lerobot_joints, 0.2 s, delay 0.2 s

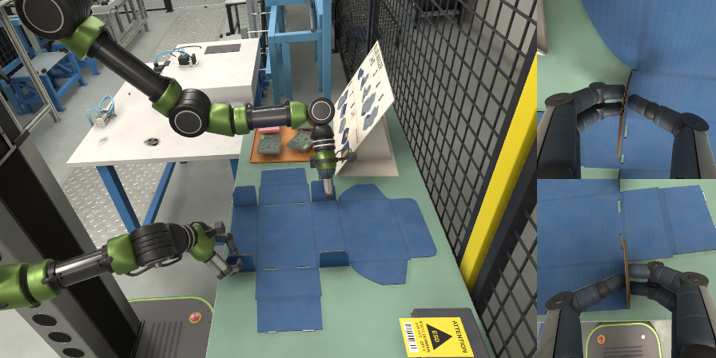R joints -19 -27 119 37 -47 78, 432 -85 44, 68 0 -73, 0 -100 0, 0, tips 0 -8 130, 12 9 131, -12 7 131. L joints 1 33 58 40 -88 88, 671 159 30, 5 0 -100, 0 -100 0, 1, tips 0 9 130, 12 -8 131, -12 -9 131. Torso joints 663. Base. Camera 577 -667 788, -7 77 -64, 100 0 -10
{"right_j1.pos": -18.5, "right_j2.pos": -26.7, "right_j3.pos": 118.9, "right_j4.pos": 36.8, "right_j5.pos": -47.4, "right_j6.pos": 78.0, "right_grip.pos": 0, "right_thumb_x.pos": 0.0, "right_thumb_y.pos": -8.0, "right_thumb_z.pos": 129.9, "right_index_x.pos": 11.5, "right_index_y.pos": 8.5, "right_index_z.pos": 130.7, "right_middle_x.pos": -11.5, "right_middle_y.pos": 7.4, "right_middle_z.pos": 130.7, "left_j1.pos": 0.8, "left_j2.pos": 32.8, "left_j3.pos": 57.5, "left_j4.pos": 40.0, "left_j5.pos": -88.3, "left_j6.pos": 87.8, "left_grip.pos": 1, "left_thumb_x.pos": 0.0, "left_thumb_y.pos": 9.2, "left_thumb_z.pos": 130.2, "left_index_x.pos": 11.5, "left_index_y.pos": -8.5, "left_index_z.pos": 131.3, "left_middle_x.pos": -11.5, "left_middle_y.pos": -9.1, "left_middle_z.pos": 131.1, "t1.pos": 663.0, "forward.pos": 0.0, "left.pos": 0.0, "turn_left.pos": 0.0}

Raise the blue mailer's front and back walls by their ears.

{"right_j1.pos": -17.8, "right_j2.pos": -25.2, "right_j3.pos": 119.4, "right_j4.pos": 35.9, "right_j5.pos": -51.7, "right_j6.pos": 80.7, "right_grip.pos": 0, "right_thumb_x.pos": 0.0, "right_thumb_y.pos": 8.8, "right_thumb_z.pos": 115.5, "right_index_x.pos": 11.5, "right_index_y.pos": -5.2, "right_index_z.pos": 121.5, "right_middle_x.pos": -11.5, "right_middle_y.pos": -5.2, "right_middle_z.pos": 121.7, "left_j1.pos": 0.8, "left_j2.pos": 30.8, "left_j3.pos": 61.0, "left_j4.pos": 40.0, "left_j5.pos": -87.9, "left_j6.pos": 87.5, "left_grip.pos": 0, "left_thumb_x.pos": 0.0, "left_thumb_y.pos": -10.1, "left_thumb_z.pos": 115.2, "left_index_x.pos": 11.5, "left_index_y.pos": 4.4, "left_index_z.pos": 121.5, "left_middle_x.pos": -11.5, "left_middle_y.pos": 6.7, "left_middle_z.pos": 121.5, "t1.pos": 662.9, "forward.pos": -0.1, "left.pos": 0.0, "turn_left.pos": 0.0}
